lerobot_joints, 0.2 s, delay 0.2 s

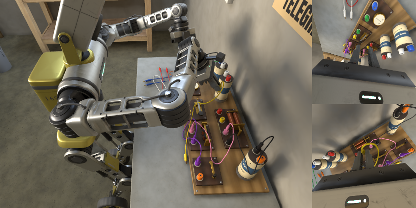R joints 104 10 -95 88 -115 90 -84, 551 -16 289, 61 -18 -77, -32 -95 -3, 10. L joints 56 57 -34 102 94 -94 146, 464 251 255, 17 -47 -87, 94 33 1, 24. Torso joints 411. Base. Camera 291 -582 845, 1 66 -75, 100 -4 -2
{"right_j1.pos": 104.1, "right_j2.pos": 10.0, "right_j3.pos": -95.0, "right_j4.pos": 87.5, "right_j5.pos": -115.4, "right_j6.pos": 90.4, "right_j7.pos": -83.6, "right_grip.pos": 9, "left_j1.pos": 56.0, "left_j2.pos": 57.3, "left_j3.pos": -34.1, "left_j4.pos": 101.6, "left_j5.pos": 94.0, "left_j6.pos": -93.8, "left_j7.pos": 146.5, "left_grip.pos": 21, "t1.pos": 411.0, "forward.pos": 0.0, "left.pos": 0.0, "turn_left.pos": 0.0}

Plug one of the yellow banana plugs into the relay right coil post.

{"right_j1.pos": 107.6, "right_j2.pos": 12.9, "right_j3.pos": -91.5, "right_j4.pos": 91.8, "right_j5.pos": -111.4, "right_j6.pos": 93.1, "right_j7.pos": -84.3, "right_grip.pos": 0, "left_j1.pos": 56.0, "left_j2.pos": 57.3, "left_j3.pos": -34.1, "left_j4.pos": 101.6, "left_j5.pos": 94.0, "left_j6.pos": -93.8, "left_j7.pos": 146.5, "left_grip.pos": 21, "t1.pos": 411.0, "forward.pos": 0.0, "left.pos": 0.0, "turn_left.pos": 0.0}
